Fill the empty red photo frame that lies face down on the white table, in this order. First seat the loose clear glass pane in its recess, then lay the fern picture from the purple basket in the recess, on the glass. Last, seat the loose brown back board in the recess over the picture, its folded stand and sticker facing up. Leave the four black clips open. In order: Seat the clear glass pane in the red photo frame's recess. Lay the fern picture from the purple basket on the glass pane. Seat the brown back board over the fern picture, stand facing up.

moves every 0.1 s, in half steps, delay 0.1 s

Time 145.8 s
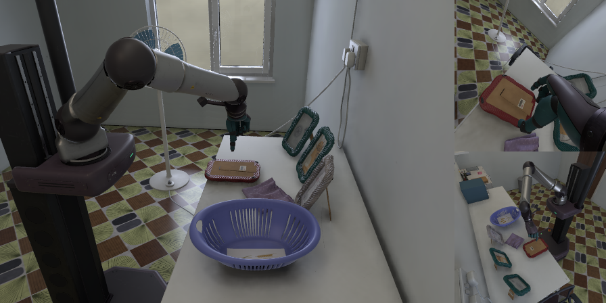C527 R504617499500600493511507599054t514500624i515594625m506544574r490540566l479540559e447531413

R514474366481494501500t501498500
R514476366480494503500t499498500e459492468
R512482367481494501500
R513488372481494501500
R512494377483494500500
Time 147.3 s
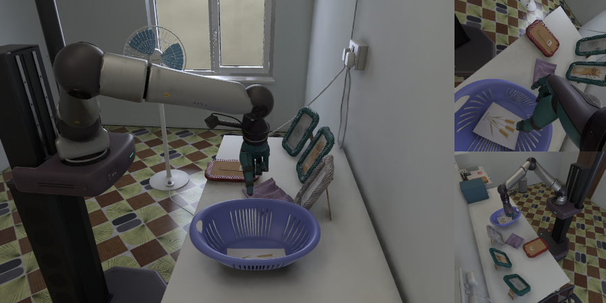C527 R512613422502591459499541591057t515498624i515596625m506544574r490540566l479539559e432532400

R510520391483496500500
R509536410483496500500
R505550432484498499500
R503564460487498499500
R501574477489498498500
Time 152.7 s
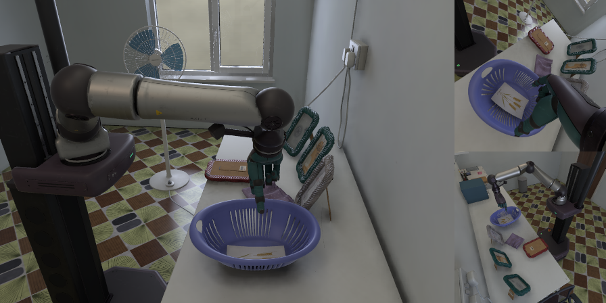C527 R515604401501597474495526596071t515488623i515605623m506544574r490540566l479539559e432540395

hold
hold
hold
hold
hold
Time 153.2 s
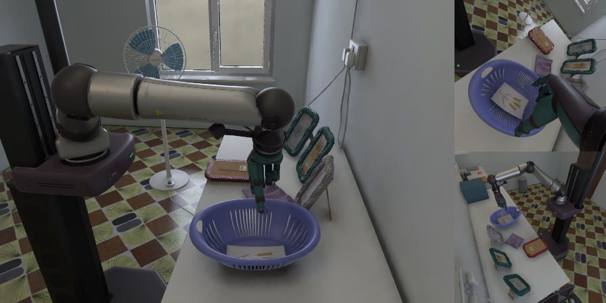C527 R515604401501597474495526596071t515488623i515605623m506544574r490540566l479539559e432540395

hold
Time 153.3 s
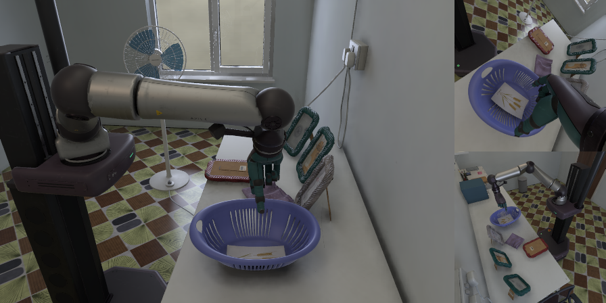C527 R515604401501597474495526596071t515488623i515605623m506544574r490540566l479539559e432540395

hold
hold
hold
hold
hold
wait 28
done
